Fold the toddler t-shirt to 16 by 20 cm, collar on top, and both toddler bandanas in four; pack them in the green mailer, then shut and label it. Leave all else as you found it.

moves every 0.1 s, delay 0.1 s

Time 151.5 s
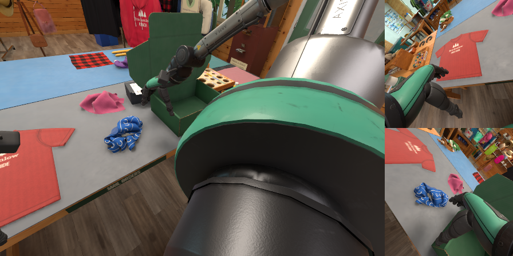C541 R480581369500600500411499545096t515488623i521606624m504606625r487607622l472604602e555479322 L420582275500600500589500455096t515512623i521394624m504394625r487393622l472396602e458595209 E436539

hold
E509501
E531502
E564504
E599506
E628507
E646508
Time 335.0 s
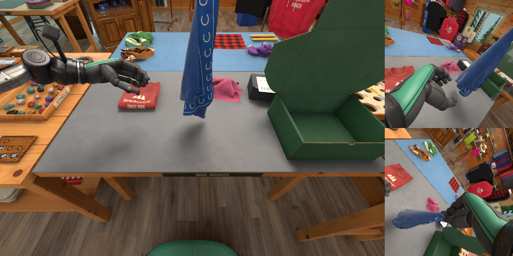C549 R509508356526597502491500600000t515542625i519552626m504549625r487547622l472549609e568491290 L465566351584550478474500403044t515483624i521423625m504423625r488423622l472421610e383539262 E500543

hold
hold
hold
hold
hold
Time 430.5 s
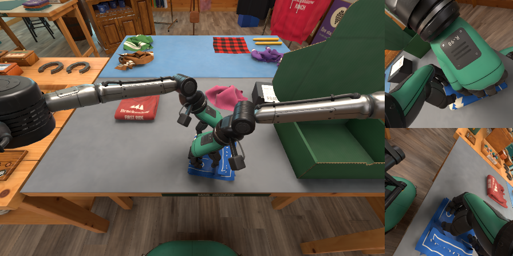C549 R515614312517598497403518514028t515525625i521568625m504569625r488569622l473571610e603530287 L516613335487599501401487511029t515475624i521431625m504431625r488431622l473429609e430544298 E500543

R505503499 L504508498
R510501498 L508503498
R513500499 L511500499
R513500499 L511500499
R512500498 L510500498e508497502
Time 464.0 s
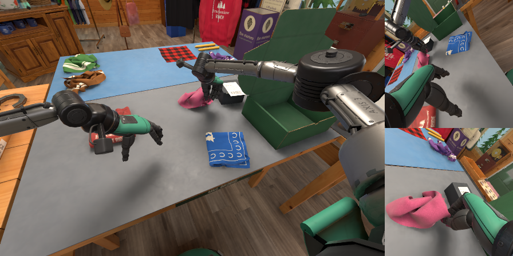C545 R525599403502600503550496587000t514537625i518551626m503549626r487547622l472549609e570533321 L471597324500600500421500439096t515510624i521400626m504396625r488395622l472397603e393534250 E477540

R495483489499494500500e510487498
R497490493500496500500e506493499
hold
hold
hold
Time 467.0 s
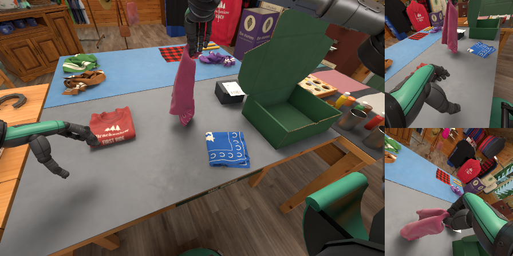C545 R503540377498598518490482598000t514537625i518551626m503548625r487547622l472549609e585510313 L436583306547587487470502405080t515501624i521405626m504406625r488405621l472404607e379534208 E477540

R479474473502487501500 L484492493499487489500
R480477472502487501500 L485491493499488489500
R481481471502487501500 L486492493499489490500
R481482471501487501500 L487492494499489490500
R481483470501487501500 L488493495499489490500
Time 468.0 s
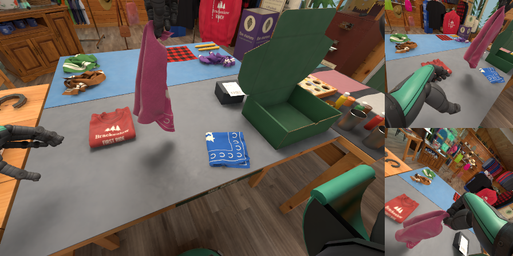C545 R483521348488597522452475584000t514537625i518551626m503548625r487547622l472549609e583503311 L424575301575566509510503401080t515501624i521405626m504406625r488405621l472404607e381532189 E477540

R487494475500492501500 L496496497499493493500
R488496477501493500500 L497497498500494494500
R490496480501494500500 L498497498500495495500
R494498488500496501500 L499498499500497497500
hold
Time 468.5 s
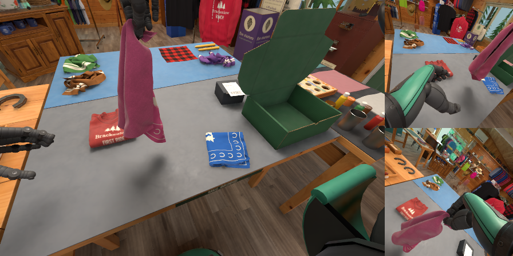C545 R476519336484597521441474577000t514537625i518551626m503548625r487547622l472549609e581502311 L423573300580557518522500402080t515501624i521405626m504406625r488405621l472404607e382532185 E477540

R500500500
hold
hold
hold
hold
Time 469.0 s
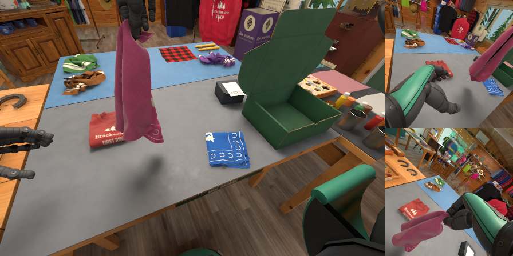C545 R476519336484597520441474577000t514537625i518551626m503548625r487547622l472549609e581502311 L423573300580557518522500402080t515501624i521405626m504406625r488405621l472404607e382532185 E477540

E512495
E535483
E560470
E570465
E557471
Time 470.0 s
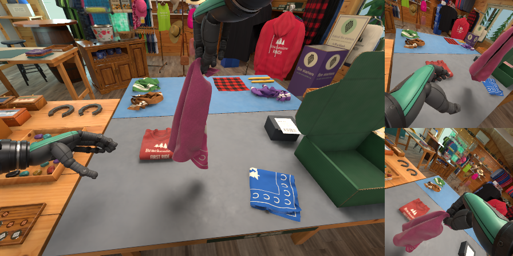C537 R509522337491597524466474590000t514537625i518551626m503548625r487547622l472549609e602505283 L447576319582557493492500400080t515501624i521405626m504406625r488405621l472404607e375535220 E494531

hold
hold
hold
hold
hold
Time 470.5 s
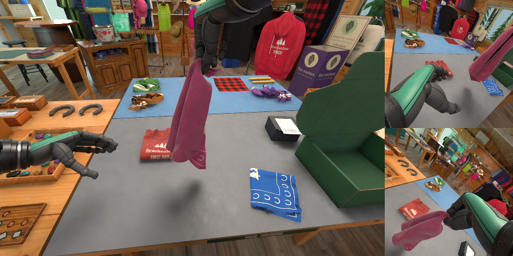C537 R509522337491597524466474590000t514537625i518551626m503548625r487547622l472549609e602505283 L447576319582557493492500400080t515501624i521405626m504406625r488405621l472404607e375535220 E494531

hold
hold
hold
hold
hold
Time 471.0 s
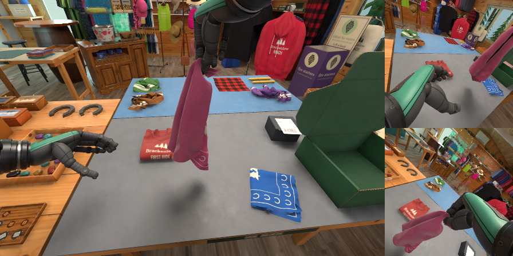C537 R509522337491597524466474590000t514537625i518551626m503548625r487547622l472549609e602505283 L447576319582557493492500400080t515501624i521405626m504406625r488405621l472404607e375535220 E494531

hold
hold
hold
hold
hold
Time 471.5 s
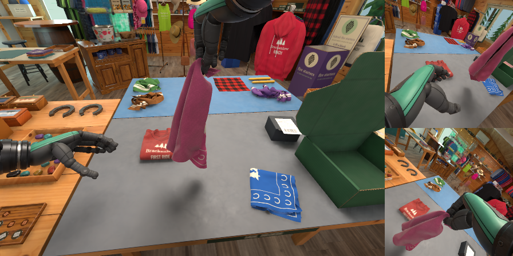C537 R509522337491597524466474590000t514537625i518551626m503548625r487547622l472549609e602505283 L447576319582557493492500400080t515501624i521405626m504406625r488405621l472404607e375535220 E494531

hold
hold
hold
hold
hold
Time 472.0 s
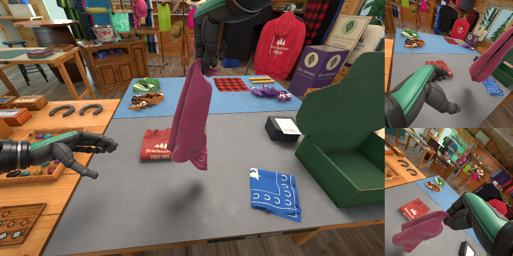C537 R509522337491597524466474590000t514537625i518551626m503548625r487547622l472549609e602505283 L447576319582557493492500400080t515501624i521405626m504406625r488405621l472404607e375535220 E494531

hold
hold
hold
hold
hold
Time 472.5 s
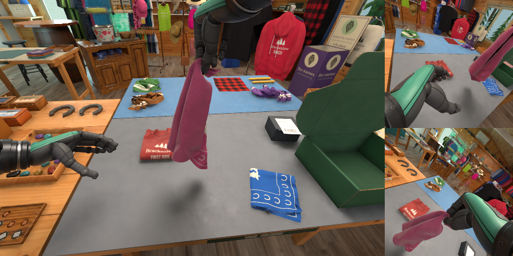C537 R509522337491597524466474590000t514537625i518551626m503548625r487547622l472549609e602505283 L447576319582557493492500400080t515501624i521405626m504406625r488405621l472404607e375535220 E494531

hold
hold
R500499500500503500500
R501499500500507500500
R501499501499510500500
R501500501499511500500
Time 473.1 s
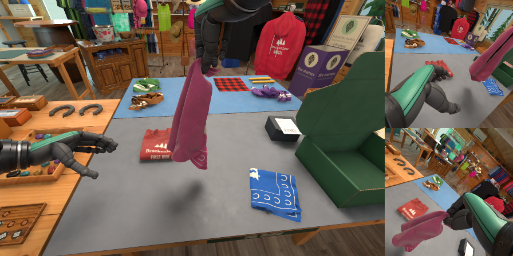C537 R509521337493597524475475594000t514537625i518551626m503548625r487547622l472549609e600504283 L447576319582557493492500400080t515501624i521405626m504406625r488405621l472404607e375535220 E494531

R501500501499512500500
R501500501499514499500
R502499501499515500500e486487502
R502500501499516500500
R502500501499517500500
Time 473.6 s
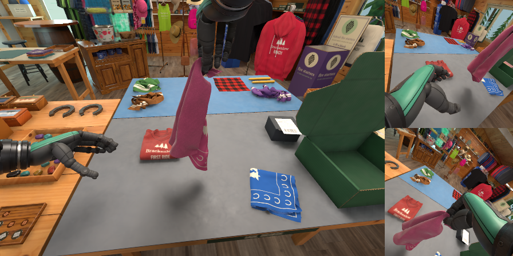C537 R510522338498597523497476597000t514537625i518551626m503548625r487547622l472549609e594499285 L447576319582557493492500400080t515501624i521405626m504406625r488405621l472404607e375535220 E494531

R501500502499518500500
R501499502499518500500
R502500502499518500500
R502500501499518500500e480489502
R502499501499518500500e480486499
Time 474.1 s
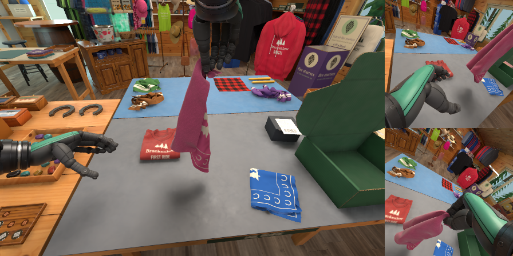C537 R511522339505598521530479593000t514537625i518551626m503548625r487547622l472549609e585494287 L447576319582557493492500400080t515501624i521405626m504406625r488405621l472404607e375535220 E494531

R502499501499518500500e478482496
R502499502498518500500e479482494
R502499502498517500500e479482493
R502500502499517500500e479484493
R502499502499516500500e480485493
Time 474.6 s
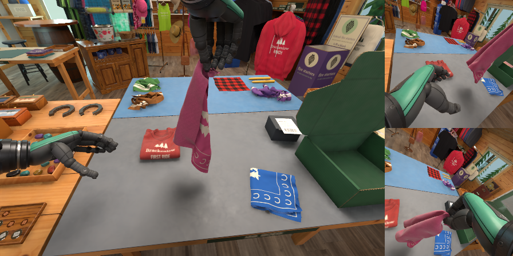C537 R512521339510598516555481582000t514538625i518551626m503547625r487547622l472549609e575485284 L447575319582557493492500400080t515501624i521405626m504406625r488405621l472404607e375535220 E494531

R502500501499515500500e481487493
R501499501499513500500e482487492
R501500501499512500500e483489492
R501499501499510500500e485491494
R501499501500508500500
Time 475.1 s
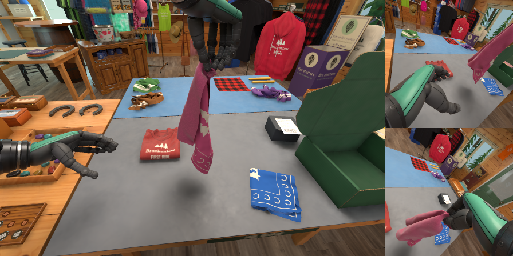C537 R513522340513598512572483567000t514538625i518551626m503547625r487547622l472549609e566480281 L447576319582557493492500400080t515501624i521405626m504406625r488405621l472404607e375535220 E494531

R501499500500505500500
hold
hold
hold
hold
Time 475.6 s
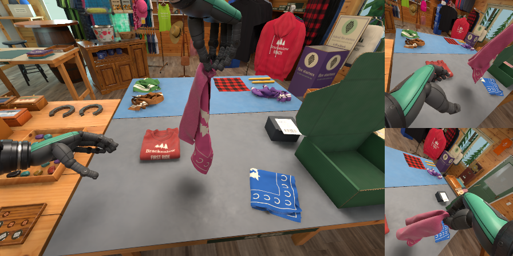C537 R513522340513599511575483564000t514538625i518551626m503547625r487547622l472549609e565480281 L447576319582557493492500400080t515501624i521405626m504406625r488405621l472404607e375535220 E494531

hold
hold
hold
hold
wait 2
L507504503500499499500t500494500i500503500m500504500r500504500l500503501
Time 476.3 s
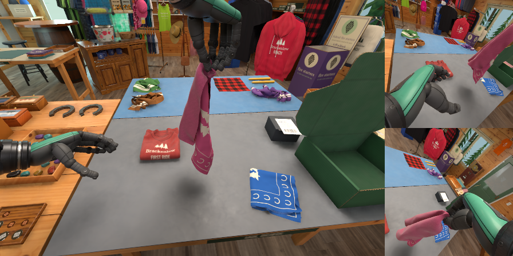C537 R513522340513598511575483564000t514538625i518551626m503547625r487547622l472549609e565480281 L447576319582557494492500400080t515500624i521405626m504406625r488405621l472404607e375535220 E494531

L514508506500498498500t500493500i500504500m500505500r500505500l500504502
L520512508500497497500i500504500m500505500r500505500
L523514510500497496500i500504500m500503500r500504500l500503501
L526516511500497495500t500497500i500501500m500501500
L529517511500496495500t500491500i500503500m500502500
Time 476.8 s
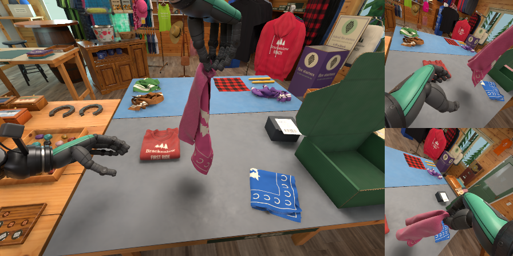C537 R513522340513598511575483564000t514538625i518551626m503547625r487547622l472549609e565480281 L459582324586551497497500400066t515493624i521411626m504412625r488412621l472410609e375538228 E494531

L531518511500496494500t500500501i500502500m500501500
L534518511500496494500t500503500e506509529
Re498498497 L535519511500495494500
L537518511501495494500
L538519509500495493500
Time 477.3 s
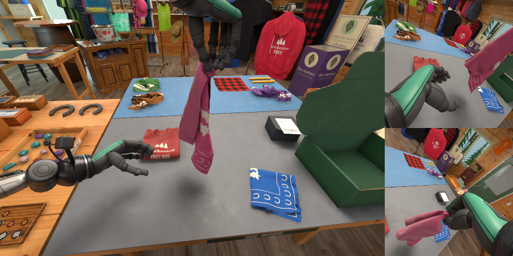C537 R513521340513598511575483564000t514538625i518551626m503547625r487547622l472549609e564479280 L475590329590543503503500400066t515494624i521413626m504413625r488412621l472410609e379544243 E494531

L539518508500495493500
L539517507500495494500
L540517505500496495500
L539516504
L538514504500499499500
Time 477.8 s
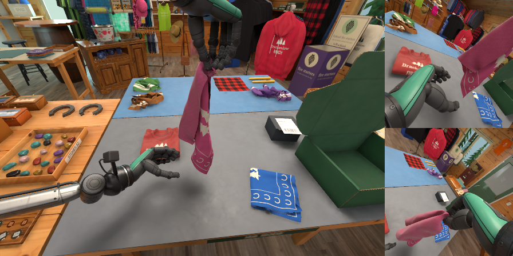C537 R513521340513598511575483564000t514538625i518551626m503547625r487547622l472549609e564479280 L497599333594534509509500400066t515494624i521413626m504413625r488412621l472410609e388552258 E494531

L536512504
L535511503e523512523
L532509503e523511520
L529508503e521509517
L525506502e519506515
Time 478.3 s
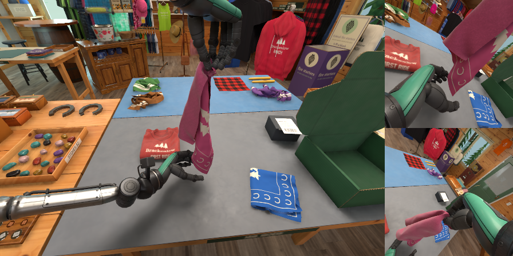C537 R513521340513598511575483564000t514538625i518551626m503547625r487547622l472549609e564479280 L512604334594534509510500400066t515494624i521413626m504413625r488412621l472410609e400558270 E494531

R500500500 L521506501e516505512
L512504501e510502508
hold
L500500500
hold
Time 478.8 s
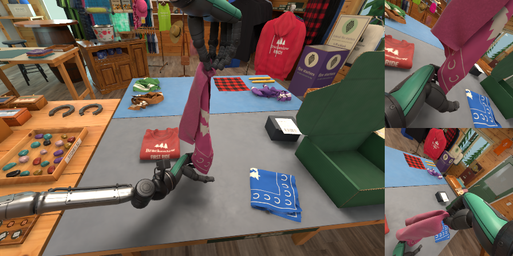C537 R513521340513598511575483564000t514538625i518551626m503547625r487547622l472549609e564479280 L517606335594534509510500400066t515494624i521413626m504413625r488412621l472410609e404559273 E494531

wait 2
L499499500t500494500i500504500m500505500r500505500l500506500
hold
L498499500t500494500i500504500m500505500r500505500l500506500
Lt500495500i500505500m500505500r500505500l500506500
L498499499t500496500i500505500m500505500r500505500l500506500
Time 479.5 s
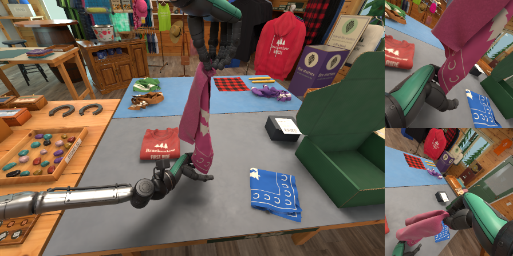C537 R513521340513599511575483564000t514538625i518551626m503547625r487547622l472549609e564479280 L517606335594534509510500400052t515487624i521419626m504420625r488419621l472420609e404559273 E494531

Lt500496500i500505500m500505500r500505500l500506500
Lt500496500i500505500m500505500r500505500l500506500
L499500500t500496500i500505500m500505500r500505500l500506500
Lt500496500i500505500m500505500r500505500l500506500
Lt500496500i500506500m500505500r500505500l500506500
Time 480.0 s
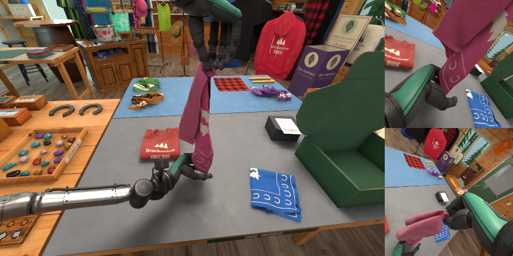C537 R513521340513599511575483564000t514538625i518551626m503547625r487547622l472549609e564479280 L516606335594534509510500400040t515481624i521426626m504427625r488426622l472428609e403559272 E494531

Lt500496500i500506500m500505500r500505500l501505500
Lt500496500i500506500m500505500r500505500l501505500
Lt500496500i500506500m500505500r500505500l500505500
Lt500496500i500506500m500505500r500505500l500505500
Lt500496500i500506500m500505500r500505500l500504500
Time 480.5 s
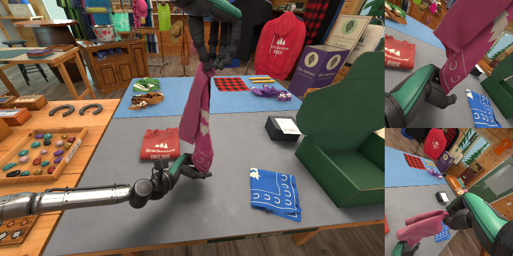C537 R513521340513599511575483564000t514538625i518551626m503547625r487547622l472549609e564479280 L516606335594534509510500400025t516476624i521435626m504435625r488434622l472437609e403559272 E494531

Lt499496500i500506500m500505500r500505500l500505500
Lt499496500i500506500m500505500r500505500l500504500
Lt500495500i500506500m500505500r500505500l500505500
Lt500495500i500506500m500505500r500505500l500505500
Lt500495500i500507500m500505500r500505500l500505500
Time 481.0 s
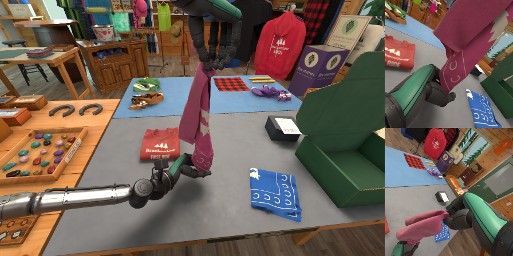C537 R513521340513599511575483564000t514538625i518551626m503547625r487547622l472549609e564479280 L516606335594534509510500400010t515469624i521445626m504443625r488442622l472444609e403559272 E494531

Lt500495500m500505500r500505500
Lt500495500i500506499m500505500r500505500l500504500
Lt500495500i500505498m500505500r500505500l500505500
Lt500495500m500506500r500505500
Lt500493500r500505500
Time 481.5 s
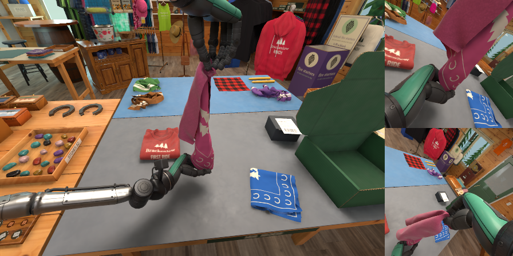C537 R513521340513599511575483564000t514538625i518551626m503547625r487547622l472549609e564479280 L516606335594534509510500400000t515465625i521452625m504451626r488450622l472451609e403559272 E494531

Lt501492498i500503499m500502499
Lt502484495i499507498m500503498
Lt503476491i499510496m500506497
Lt503475490i498512495
hold
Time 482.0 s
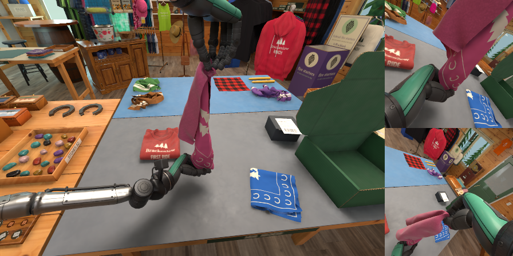C537 R513521340513599511575483564000t514538625i518551626m503547625r487547622l472549609e564479280 L516606335594534509510500400000t512460624i519451625m503454625r488453622l472451609e403559272 E494531

hold
hold
hold
hold
hold
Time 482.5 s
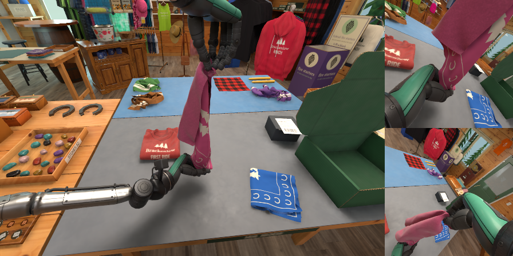C537 R513521340513599511575483564000t514538625i518551626m503547625r487547622l472549609e564479280 L516606335594534509510500400000t512460624i517451625m503454625r488453622l472451609e403559272 E494531

hold
hold
hold
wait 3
R505501500500497501500 L497497500501503501500
R510503500500494501500 L493494500501507502500
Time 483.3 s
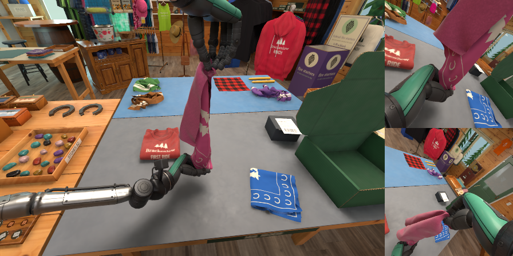C537 R513521340513599511575483564000t514538625i518551626m503547625r487547622l472549609e565479280 L516606335594534509510500400000t512460624i517451625m503454625r488453622l472451609e403558272 E494531

R514504500501492502500 L489492501501510503500
R515504500501491503500 L488491501501511504500
R517505501501489503500 L487488502502513504500
R518506501500488503500 L486485502502515505500
R519507501500487503500 L484484501502516505500
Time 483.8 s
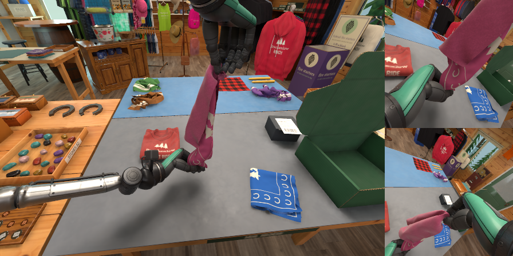C537 R521524341506599514562485577000t514538625i518551626m503547625r487547622l472549609e580481278 L510601334591541490488502401000t512460624i517451625m503454625r488453622l472451609e398555269 E494531

R519508500501486504500 L483481501502516506500
R519509500501486505500 L482479500503513508500
R519510500501486506500e538516488 L482474500505509510500
R519511500500486506500 L482472499506504513500
R518511499500485506500 L483469498506501515500t506479492
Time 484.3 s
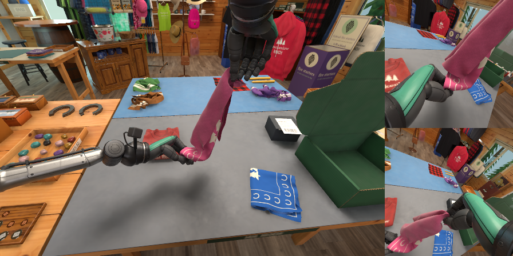C537 R530529341494599516543488590000t514538625i518551626m503547625r487547622l472549609e599489273 L500590334580555477469505405000t511460624i517451625m503453625r488453622l472451609e393545267 E494531

R518512499500485506500 L482467498507500515500
R517513499501486506500 L482465498507500515500
R516513500501487506500 L482464498506499515500
R515513500500487506500 L483463498506499515500e503447488
R514512500500487506500 L484464498506500514500
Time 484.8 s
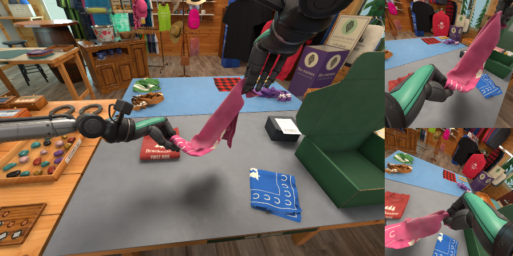C537 R538536341481597513521491597000t514538625i518551626m503547625r487547622l472549609e615503266 L490574334563576485469508405000t511460624i517451625m503453625r488453622l472451609e391517263 E494531

R513512499500488505500 L485464498506500513500
R510511499500489505500 L486466498505500512500
R508511499500490504500 L488468498505500511500
R507509500501491504500 L489472498504500510500e501482488
R506508500501493503500 L491476499503500508500
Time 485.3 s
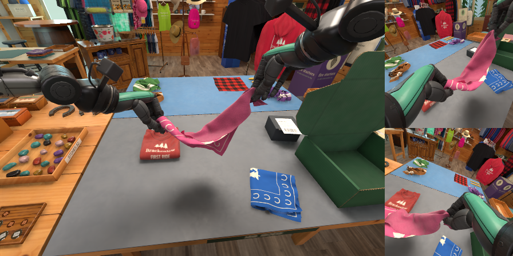C537 R543541341472596509504492600000t514538625i518551626m503547625r487547622l472549609e623514260 L483559333548587493468510406000t511460624i517451625m503453625r488453622l472451609e391504256 E494531

R504504500500496502500 L495485499502500505500
hold
R500500500
hold
hold
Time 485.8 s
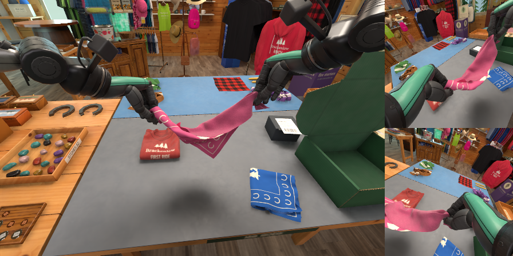C537 R544543341469595508499491600000t514538625i518551626m503547625r487547622l472549609e624516259 L481554333543590495467510406000t511460624i517451625m503453625r488453622l472451609e391502254 E494531

hold
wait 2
L500497500501500501500
Rt503516494i502490497m501502500r499505501l498505501 L500493500501499502500
Rt502494499i503511501m500520502r498522502l497519503 L501490500502499503500
Rt501473500i503529501m500531502r498536501l500532501 L502489499502499503500
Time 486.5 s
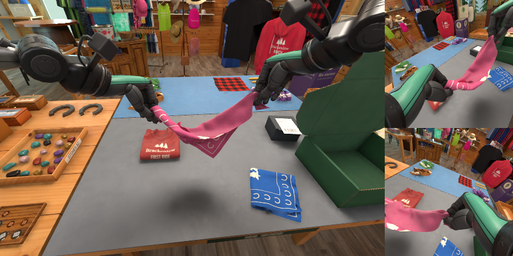C537 R544543341469595508499491600000t514538625i520551626m504549625r487550622l471552610e624516259 L481552333542591496468511406000t512460624i517451625m503453625r488453622l472451609e392501254 E494531

R504500500500498502500t501467500i501533500m500532500r500530499l502527500 L502489499503499503500e501497499
R507501500499497505500i500523499m501519499r502515498l501518498 L501487500503498504500e501498500
R510503500498496507500t500489499i500512498m501512499r502508498l502511497 L501487500503498504500
R511505500498496508500l501507498 L502485500503498505500
R513506500498495509500 L503484499503498505500
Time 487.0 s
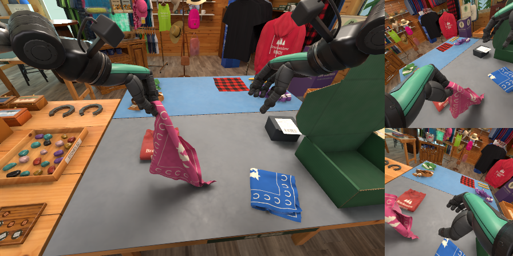C537 R546544341463593505495493600064t515507624i521585626m504585626r487585622l472587610e626521255 L482546334536593502470514406000t512460624i517451625m503453625r488453622l472451609e393498253 E494531

R514507499498494509500 L502483500504498505500
R513509499497494510500 L502483500504498505500
R512510498497494511500 L502483500504498505500
R510513497497493511500 L502483500504498505500e504495501
R509515497497493511500 L501483500504498505500e504496501
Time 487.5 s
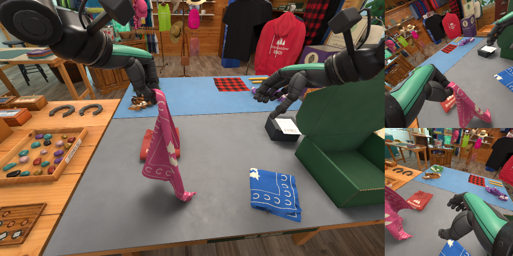C537 R552548340447585496486496599066t515506624i521587625m504587626r487587621l472590609e629528249 L482538334528596509472517406000t512460624i517451625m503453625r488453622l472451609e396494253 E494531

R507517497497493512500 L502483500503497505500
R506517497497493512500 L502483500503497505500
R504518496496493512500 L502483500504498505500
R502520495495492511500 L502483499504498505500
R501522494495492511500 L502484499504498505500
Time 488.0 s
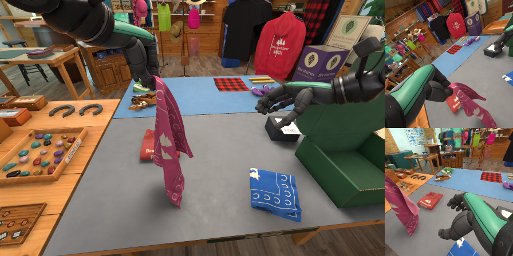C537 R554556338432572484474497597066t515506624i521587625m504587626r487587621l472590609e630532246 L483530334519597516474521406000t512460624i517451625m503453625r488453622l472451609e399489252 E494531

R500523494495493510500 L502485500503498505500
R500525494495494509500 L501486500503498504500e505497502
R499525494496494509500 L502486500503498504500e503499503
R498525494496494508500 L501488500503498504500
R497523494496494507500 L501489500502499504500
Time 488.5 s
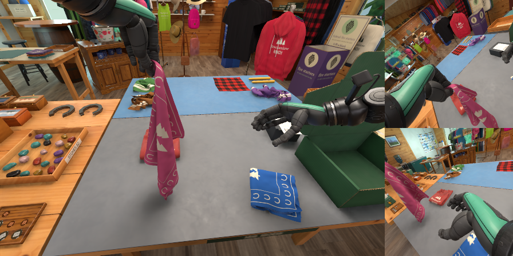C537 R554569334424557469462500592066t515506624i521587625m504587626r487587621l472590609e629533249 L484522334510597523476525406000t512460624i517451625m503454625r488453622l472451609e401487252 E494531

R497520494497495506500 L501491500502499503500
R497517495498496505500 L501492500502499502500
R498510497499498503500
hold
hold
